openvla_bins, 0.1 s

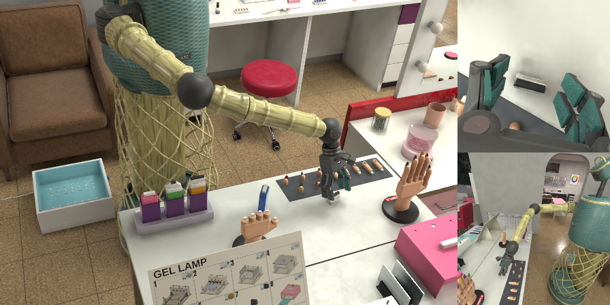R 383 135 1770, 18 91 36, -80 35 -49, 74. Camera 1258, 5 -78 -63

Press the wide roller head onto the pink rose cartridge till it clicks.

129 133 132 128 128 128 168
